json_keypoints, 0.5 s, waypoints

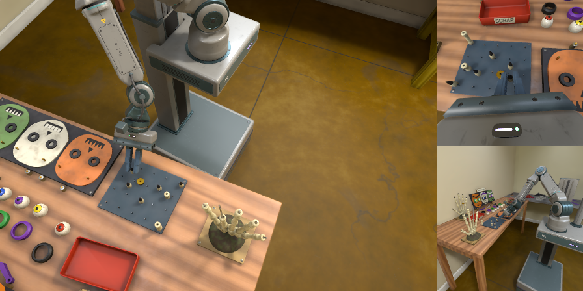R 97 -518 44, 20 -68 -71, -96 -28 1, 13. Base. Camera 474 -728 871, -20 43 -88, 88 48 3
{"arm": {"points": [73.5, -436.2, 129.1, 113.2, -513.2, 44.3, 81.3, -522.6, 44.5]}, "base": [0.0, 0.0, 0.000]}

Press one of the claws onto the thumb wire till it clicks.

{"arm": {"points": [291.4, -418.4, 183.1, 295.7, -502.9, 97.4, 277.0, -507.2, 103.0]}}
